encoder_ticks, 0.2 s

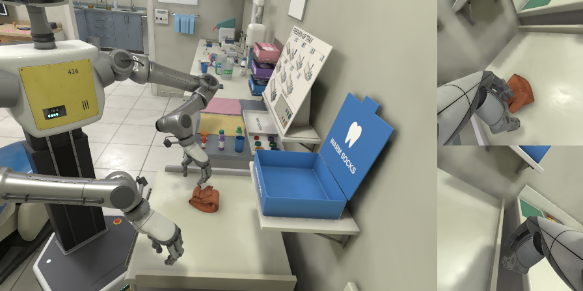R joints 80 39 -85 82 -119 47 -130, 693 -22 916, 1 0 -100, 92 39 1, 22, tips 15 32 134, 25 70 136, 7 70 135, -11 70 131. L joints 38 68 -64 138 35 -89 102, 489 273 896, -18 -8 -98, -90 -39 19, 49, tips 13 -18 134, 25 -84 135, 6 -84 135, -11 -84 131. Torso joints 757. Base. Camera 1085 -310 1562, -54 66 -52, 74 67 8
2960,2491,1078,2979,690,2579,570,22,15,32,134,25,70,136,7,70,135,-11,70,131,2479,2819,1321,3619,2444,1038,3207,49,13,-18,134,25,-84,135,6,-84,135,-11,-84,131,757,0,0,2048

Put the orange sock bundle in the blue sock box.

2960,2490,1078,2979,689,2579,571,22,15,31,134,25,71,136,7,70,135,-11,70,131,2481,2846,1326,3620,2442,1107,3116,68,11,-7,134,25,-95,135,6,-95,135,-11,-95,132,757,0,0,2048
